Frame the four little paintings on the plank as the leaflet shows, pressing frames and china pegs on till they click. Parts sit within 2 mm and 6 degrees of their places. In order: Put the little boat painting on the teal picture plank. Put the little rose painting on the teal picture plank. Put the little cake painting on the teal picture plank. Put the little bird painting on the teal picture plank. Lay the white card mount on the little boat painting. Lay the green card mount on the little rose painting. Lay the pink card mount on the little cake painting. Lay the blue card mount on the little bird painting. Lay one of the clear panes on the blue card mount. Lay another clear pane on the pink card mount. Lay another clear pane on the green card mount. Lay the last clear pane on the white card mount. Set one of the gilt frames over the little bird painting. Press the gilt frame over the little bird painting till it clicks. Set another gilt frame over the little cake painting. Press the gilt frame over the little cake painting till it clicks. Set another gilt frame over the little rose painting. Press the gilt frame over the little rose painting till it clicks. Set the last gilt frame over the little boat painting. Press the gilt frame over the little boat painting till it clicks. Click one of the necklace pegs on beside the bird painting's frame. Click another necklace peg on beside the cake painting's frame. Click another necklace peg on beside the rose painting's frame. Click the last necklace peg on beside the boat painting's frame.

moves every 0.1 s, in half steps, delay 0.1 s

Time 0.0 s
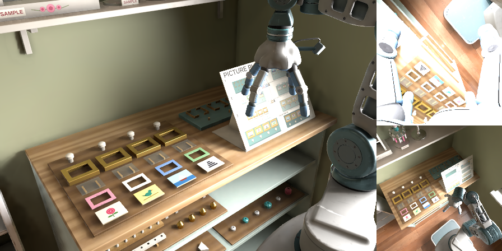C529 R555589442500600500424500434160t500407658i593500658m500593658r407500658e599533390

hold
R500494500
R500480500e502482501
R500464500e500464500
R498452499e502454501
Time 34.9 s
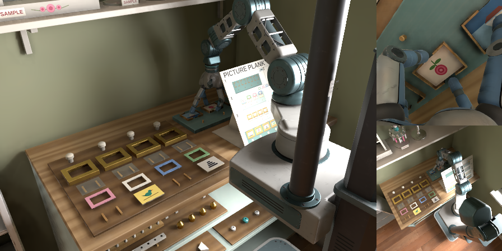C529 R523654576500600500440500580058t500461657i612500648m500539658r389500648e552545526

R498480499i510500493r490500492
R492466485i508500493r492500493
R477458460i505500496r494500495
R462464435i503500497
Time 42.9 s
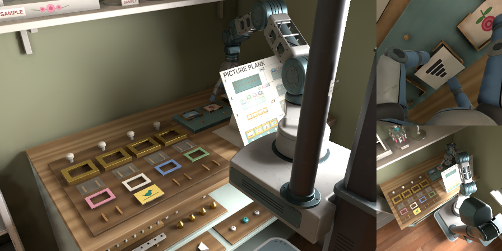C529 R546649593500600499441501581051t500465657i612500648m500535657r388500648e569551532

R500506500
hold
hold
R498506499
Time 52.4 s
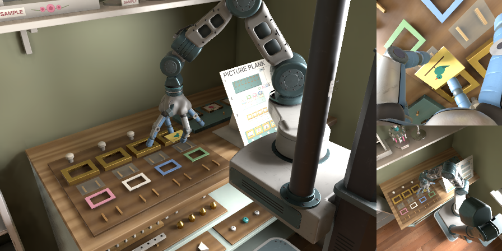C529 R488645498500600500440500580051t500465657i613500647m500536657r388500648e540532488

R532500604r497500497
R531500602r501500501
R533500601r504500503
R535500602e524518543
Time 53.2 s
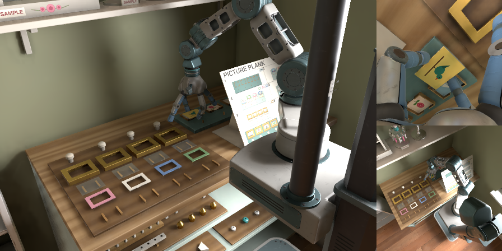C529 R503645542500600500440500580051t500465657i611500648m500536657r387500647e549537507

R572498581
R573500578
R574500576
R576500577
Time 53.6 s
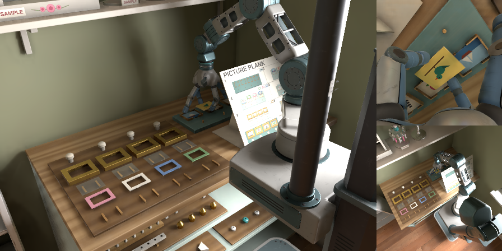C529 R518645560500600500440500580051t500465657i611500648m500536657r388500647e557539515

R577500575
R577500575
R577500575e541528535
R576500577
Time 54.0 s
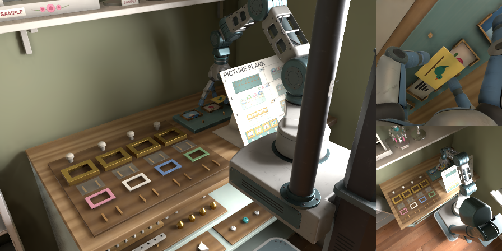C529 R535645576500600500440500580051t500465657i611500648m500536657r388500647e565542522

R577500575
R574500576
R574500576
R577502575500502500500
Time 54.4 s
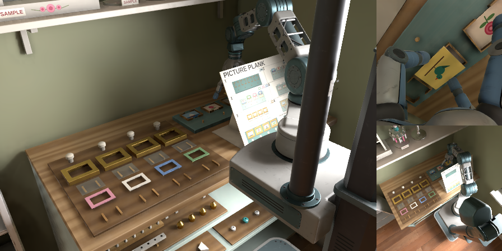C529 R553645594500600500440500580051t500465657i611500648m500536657r388500647e574551533

R572508571
R563516564
R544524546
R522528524
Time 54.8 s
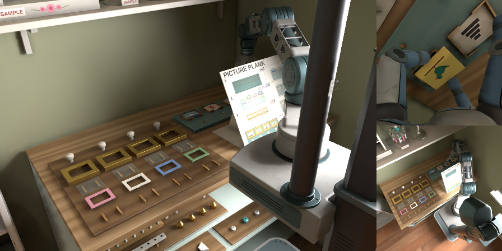C529 R567646607500600499441501581051t500465657i611500648m500536657r388500647e578560540

R506522510
R501510503
hold
hold
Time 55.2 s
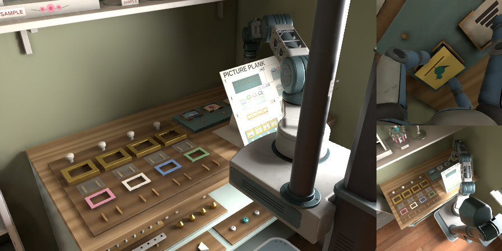C529 R570651611500600500441500580051t500465657i611500648m500536657r388500647e579565542

hold
R498508499
R500514500
R500514500
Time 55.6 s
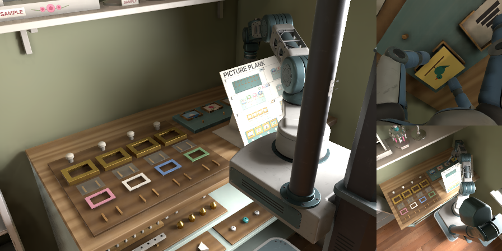C529 R570651610500600500441500581051t500465657i611500648m500536657r388500647e579565542

R500510500
hold
R500504500
hold
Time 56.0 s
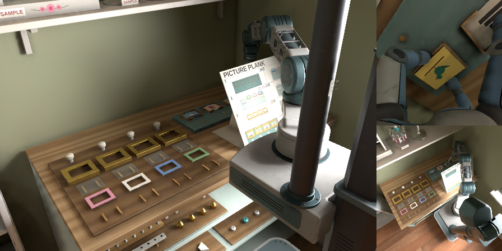C529 R570654610500600500441500581051t500465657i611500648m500536657r388500647e579566543

R500500500
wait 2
Rt500502499m500497499
Rt500499500m500499500
Rt500498500m500502500
Rt500497500m500503500
hold
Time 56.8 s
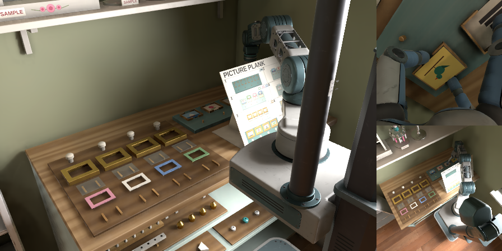C529 R570654610500600500441500581054t500464657i611500648m500536658r388500647e579566543

Ri503500498r497500498
R500492500i508500494r493500495
R498480499i510500493r491500493
R488468488i508500493r492500494
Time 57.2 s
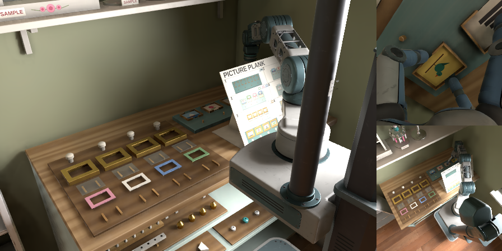C529 R570653610500600500441500581058t500462657i614500646m500539658r386500646e579566543

R470460470i505500495
R453464451i503500497r496500497e488444465
R436476436e482446458
R427490427e477452456
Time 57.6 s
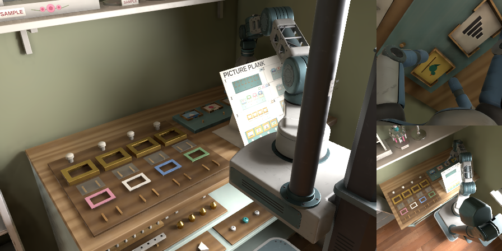C529 R562646603500600500441500581058t500462657i623500639m500539658r377500639e576554535

R422496422
R424500423
R424500423
R423500425
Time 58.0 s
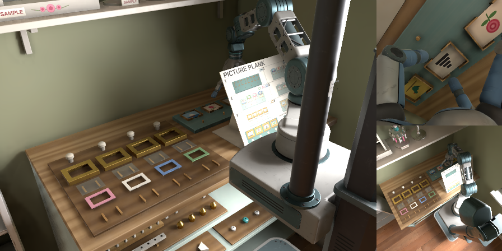C529 R548645589500600500441500581058t500462657i624500638m500539658r376500638e571547528

R423498425
R424500423
R424500423
R424500423
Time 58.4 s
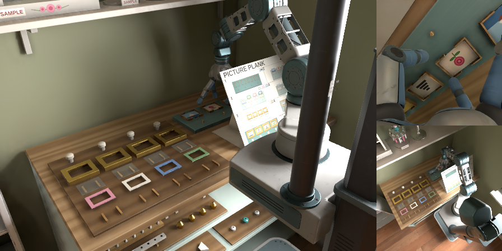C529 R532645572500600500441500581058t500462657i624500638m500539658r376500638e563541520

R423498425e465490467
R424500423e465492467
R427500420500498500500e466492466
R431500418
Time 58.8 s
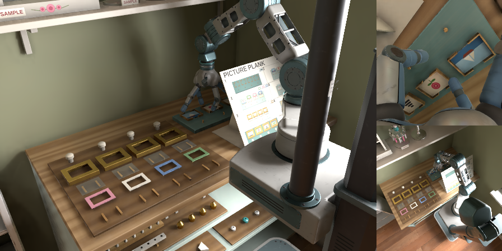C529 R513645554500600500441500581058t500462657i624500638m500539658r376500638e554538511

R436500416
R439500410
R442498408
R449498404
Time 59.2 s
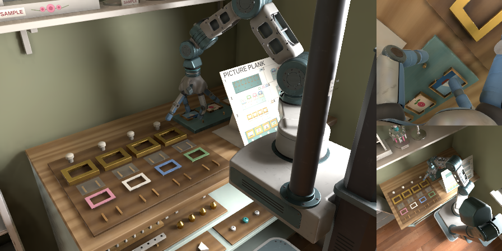C529 R501645538500600500440500580058t500462657i624500638m500539658r376500638e548536505

R453500404
R453502404
R451500403
R451498403
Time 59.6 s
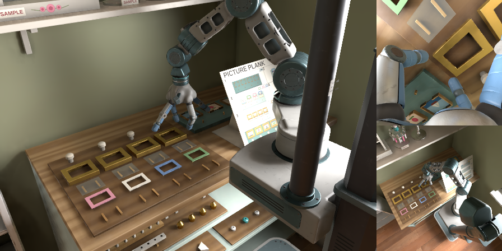C529 R490645517500600500440500580058t500462657i624500638m500539658r376500638e542534496

R453500404
R453500404e470506461
R451500403
R453500404
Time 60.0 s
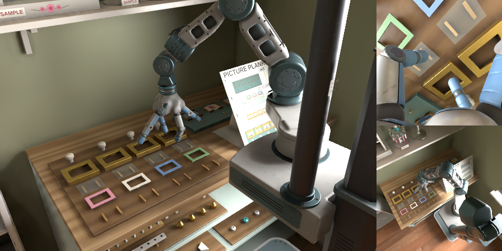C529 R479645494500600500440500580058t500462657i624500638m500539658r376500638e533534485

R451500403
R451500403
R453500404
R453500404
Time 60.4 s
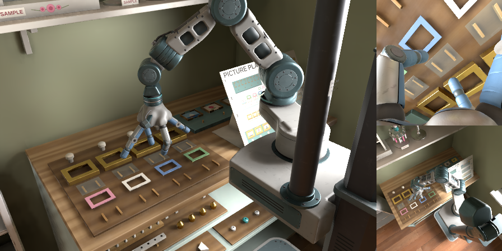C529 R469645473500600500440500580058t500462657i624500638m500539658r376500638e524536476

R451502403
R455510409
R461518421
R473524445
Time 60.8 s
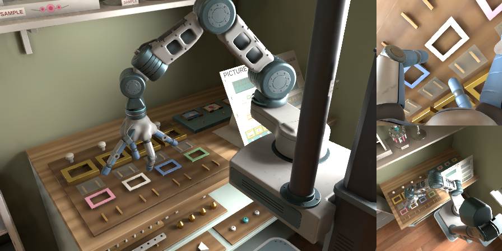C529 R460646455500600500440500580058t500462657i624500638m500539658r376500638e516538468

R487530472
R495524493
R498510499
R500502500e507504503
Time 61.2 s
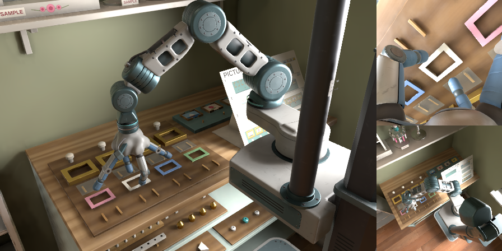C529 R456651447500600500440500580058t500462657i624500638m500539658r376500638e510542463

hold
hold
hold
R499508502
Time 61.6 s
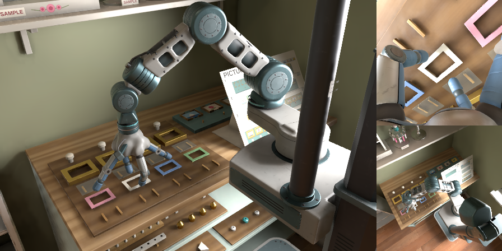C529 R456651447500600500440500580058t500462657i624500638m500539658r376500638e511543463

R498516504
R498520504
R500518500
R500514500
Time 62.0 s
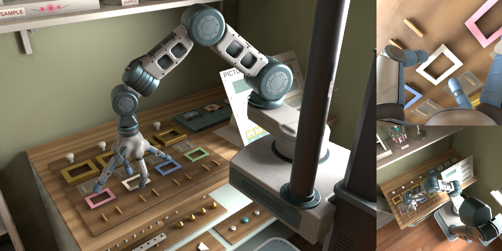C529 R456655448500600500440500580058t500462657i624500638m500539658r376500638e509545463

R500510500
hold
hold
hold
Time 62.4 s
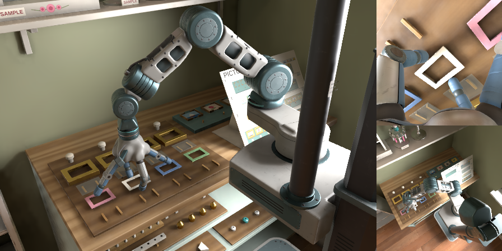C529 R456656448500600500440500580058t500462657i624500638m500539658r376500638e509545463

Rt500504500m500495500
hold
Rt500504500m500495500
Rt500502499i499500501m500496498
Ri495500504m500496498r503500503
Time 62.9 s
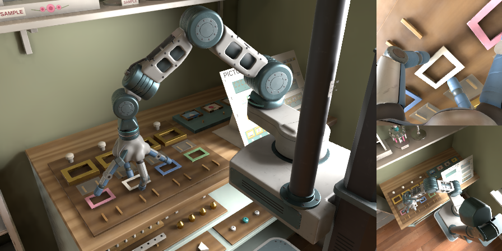C529 R456656448500600500440500580052t500464657i624500638m500536658r376500638e509545463

Rt500504499i494500505m500494498r505500504
R500494500i494500505r505500504
R500482500i495500504r504500504
R504464511i495500504r507500505
